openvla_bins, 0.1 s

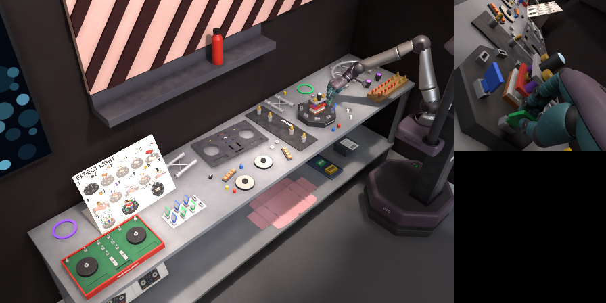R 615 -321 2591, -39 70 59, -75 13 -65, 1, tips 15 38 124, 24 54 126, 6 54 125, -10 43 56, -22 41 51. Base. Camera 1588, -1 -75 -67

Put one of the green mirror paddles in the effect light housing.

128 128 128 128 129 129 0 127 124 129 129 130 129 128 130 129 128 128 128 128 128 128 128 128 128
